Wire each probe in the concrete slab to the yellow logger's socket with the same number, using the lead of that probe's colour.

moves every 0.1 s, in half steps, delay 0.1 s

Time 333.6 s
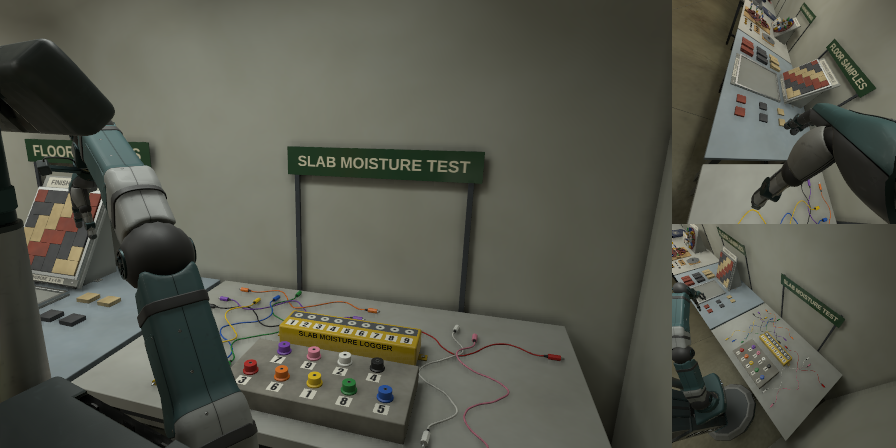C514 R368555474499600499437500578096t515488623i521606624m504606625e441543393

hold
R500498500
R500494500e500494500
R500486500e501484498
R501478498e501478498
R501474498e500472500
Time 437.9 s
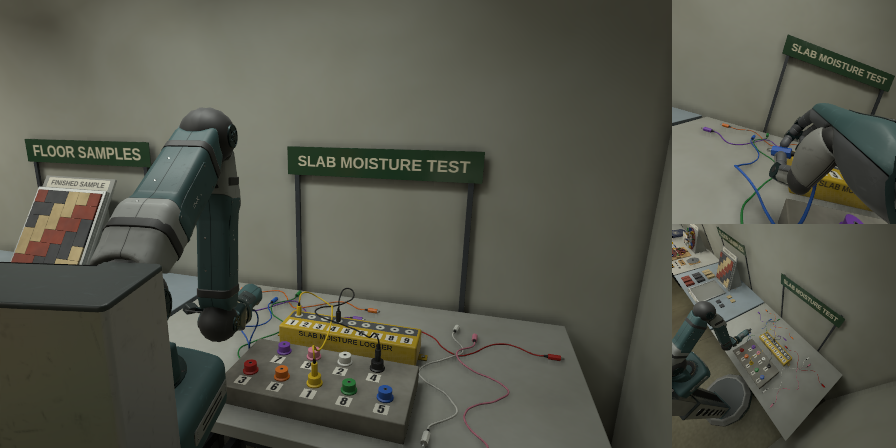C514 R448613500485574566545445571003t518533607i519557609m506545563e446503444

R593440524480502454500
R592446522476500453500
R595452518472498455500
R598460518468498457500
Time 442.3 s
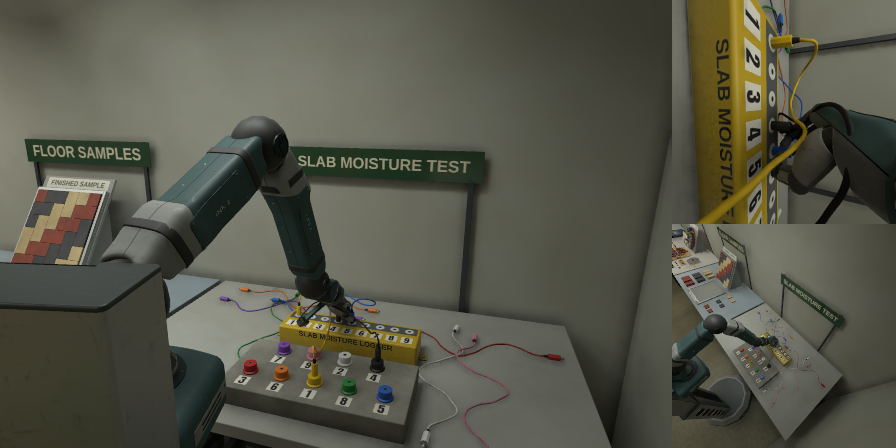C514 R513627514563576517480495598002t517535607i518557611m506545562e469508440

R499510494
hold
R501510496
R500508497500500500500
R500504500t505526481i507473477
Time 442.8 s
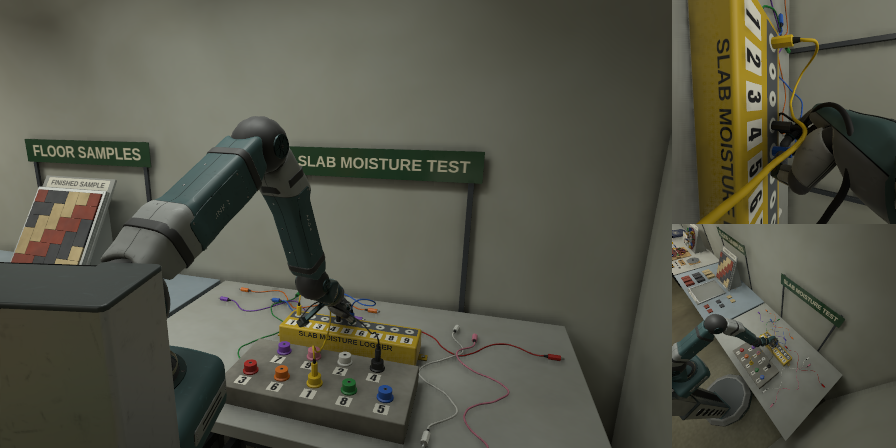C514 R513627514563576517480494598002t517535607i518557611m506545562e469508441

Rt504520488i505480484m500499503
R498504499t501505497i501497493m500498507
Rt500492499i499510497m500499507
Rt501491499i499512497
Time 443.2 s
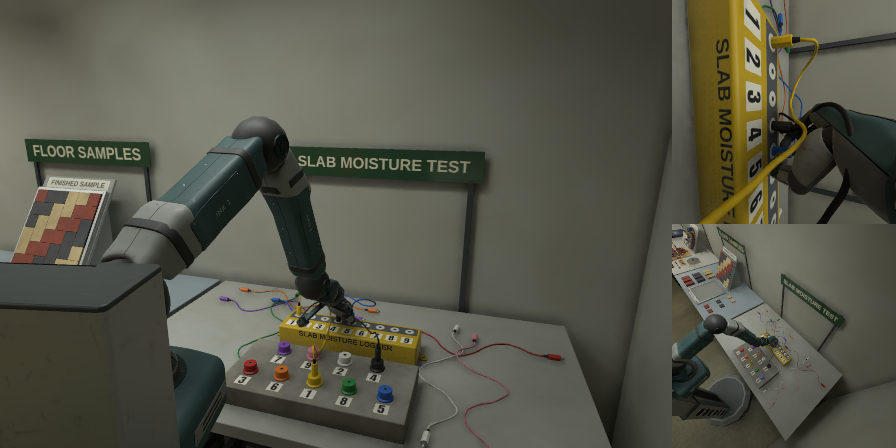C514 R513627514563576517481494598001t517534607i518557610m506544565e469508441

Rt501489501i499512499m500500504
Rt500495501i499509500m500500505
Ri500503500
R502492501i500499501
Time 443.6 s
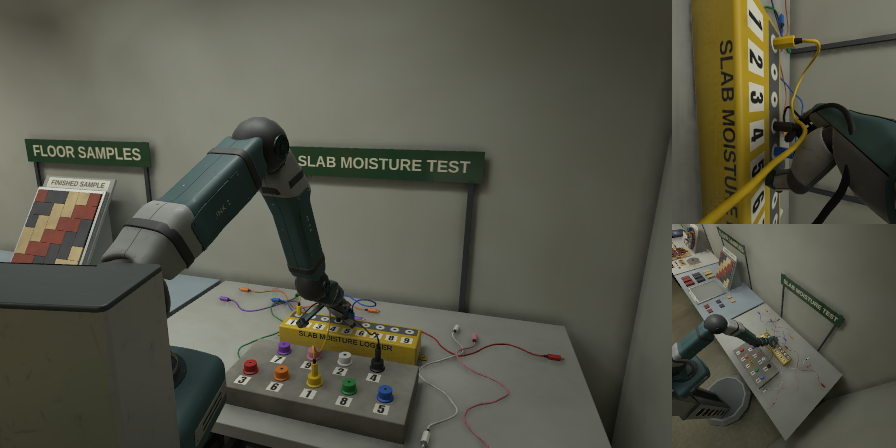C514 R513628514563576517480494598018t517525607i517571607m506543573e469509441

R498462503502500501500m500500502
R492426504502502504500
R484400510505508514500i500499500
R478388521506514525500i500499500m500500499
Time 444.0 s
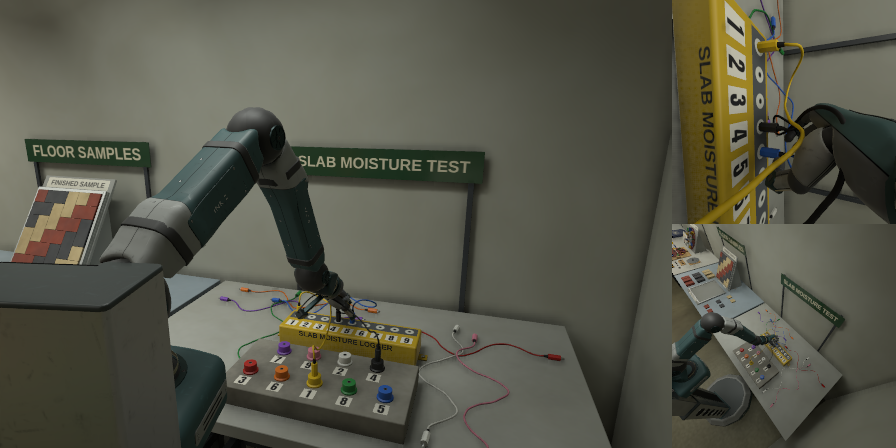C514 R512620514562577517481493598017t517525607i517570608m506543575e467503437

R468394538510518533500m500500499
R454406553512520540500i500501500
R441430568511522544500i500501500
R434456578513524545500
